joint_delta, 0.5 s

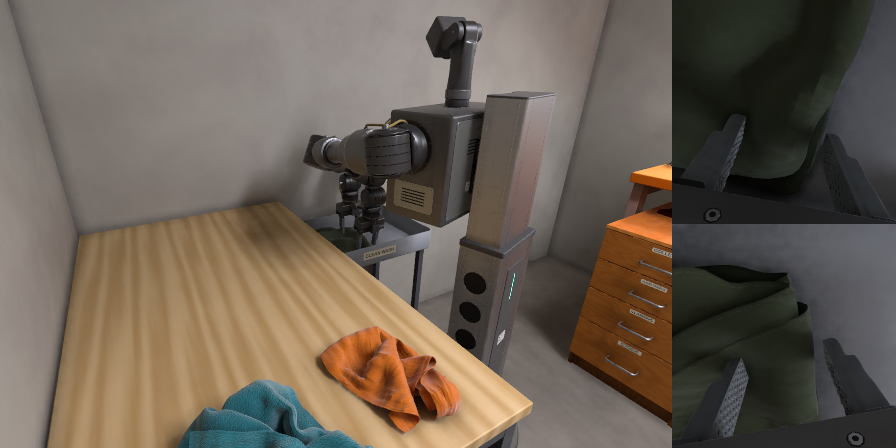R joints 84 10 -120 77 -58 1 -6, 547 -130 672, 0 0 -100, -26 -96 0, 60. L joints 81 -14 -119 92 -64 -20 0, 400 -69 672, 17 -5 -98, -27 -96 0, 60. Torso joints 647. Base. Camera -457 951 1320, 65 -65 -39, -71 -71 0

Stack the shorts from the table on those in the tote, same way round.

R497499500495501501501500 L498500498497502499498500 B500500500
